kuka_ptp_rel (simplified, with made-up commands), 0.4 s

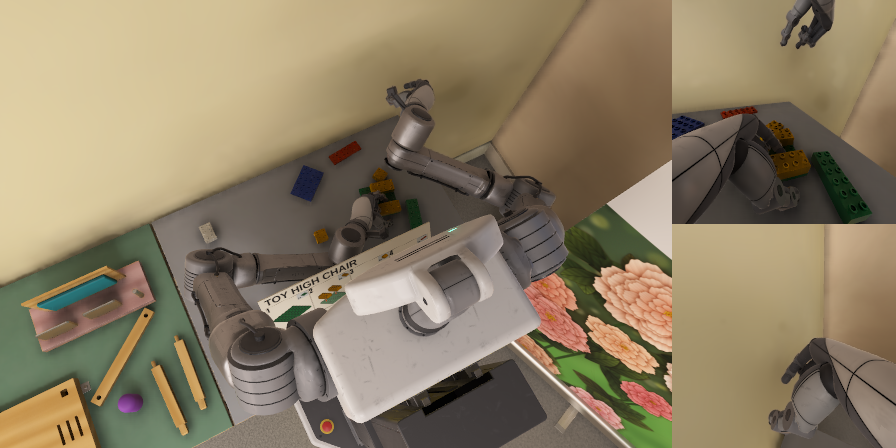R joints 13 38 -33 121 -14 -97 133, 602 -339 203, 67 12 -73, 17 -98 -1, 26, tips 14 21 134, 16 80 135, 7 47 80, -11 43 71. L joints 44 17 -105 97 -24 -48 143, 371 -204 20, -14 -66 -74, -97 24 -3, 30, tips 14 -20 134, 17 -86 136, 6 -47 78, -11 -44 69. Torso joints 814. Base. Camera 16 186 1335, 28 -18 -94, -45 -89 4

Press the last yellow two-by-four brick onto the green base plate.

R: PTP_REL {A1 -0.03, A2 -0.01, A3 -0.03, A4 0.12, A5 -0.07, A6 -0.09, A7 -0.01}
R: GRIP(26.2)
L: PTP_REL {A1 2.72, A2 0.82, A3 -0.36, A4 4.81, A5 2.76, A6 -3.33, A7 -0.74}
L: GRIP(31.0)
L: SET_thumb({thumb_x 0.0, thumb_y -1.0, thumb_z -0.1})
L: SET_index({index_x -0.5, index_y 4.3, index_z 0.1})
L: SET_middle({middle_x -0.1, middle_y 0.0, middle_z 1.3})
